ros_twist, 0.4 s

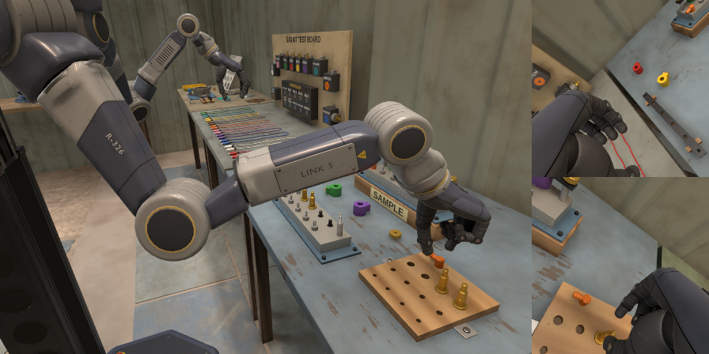R 594 -370 95, 0 0 -100, 99 -13 0, 12, tips 15 27 125, 15 66 125, 7 43 74, -10 40 66, -21 39 59. L 439 346 251, 0 0 -100, -98 18 0, 39, tips 15 -20 124, 21 -75 125, 4 -74 125, -12 -75 122, -27 -77 109. Base. Camera 204 -688 425, 28 87 -41, 94 -33 -5

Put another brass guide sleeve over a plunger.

right_twist: {linear: {x: 0.011, y: -0.039, z: -0.034}, angular: {x: 0.01, y: 0.01, z: -0.03}}
right_gripper: {position: 0.013}
right_thumb: {thumb_x: 0.000, thumb_y: 0.000, thumb_z: 0.000}
right_index: {index_x: 0.000, index_y: 0.000, index_z: 0.000}
right_middle: {middle_x: 0.000, middle_y: 0.000, middle_z: 0.000}
right_ring: {ring_x: 0.000, ring_y: 0.000, ring_z: 0.000}
right_little: {little_x: 0.000, little_y: 0.000, little_z: 0.000}
left_twist: {linear: {x: 0.000, y: -0.001, z: 0.000}, angular: {x: 0.00, y: 0.00, z: 0.00}}
left_gripper: {position: 0.039}
left_thumb: {thumb_x: 0.000, thumb_y: 0.000, thumb_z: 0.000}
left_index: {index_x: 0.000, index_y: 0.000, index_z: 0.000}
left_middle: {middle_x: 0.000, middle_y: 0.000, middle_z: 0.000}
left_ring: {ring_x: 0.000, ring_y: 0.000, ring_z: 0.000}
left_little: {little_x: 0.000, little_y: 0.000, little_z: 0.000}
cmd_vel: {linear: {x: 0.000, y: 0.000}, angular: {z: 0.000}}
